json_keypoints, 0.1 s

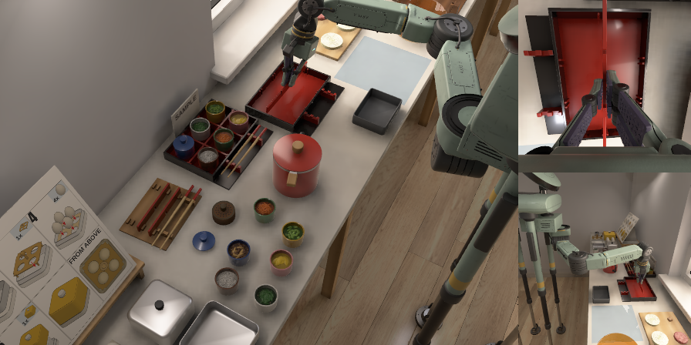R 746 -166 74, 7 24 -97, 100 0 8, 4. Base. Camera 158 936 1247, 32 -52 -79, -84 -54 1
{"arm": {"points": [737.0, -194.3, 190.0, 733.6, -165.9, 72.8, 757.8, -165.8, 74.6]}, "base": [0.0, 0.0, 0.000]}

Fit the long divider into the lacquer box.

{"arm": {"points": [747.9, -203.1, 187.7, 737.6, -176.7, 70.7, 757.7, -176.2, 70.7]}, "base": [-0.2, 0.2, 0.000]}
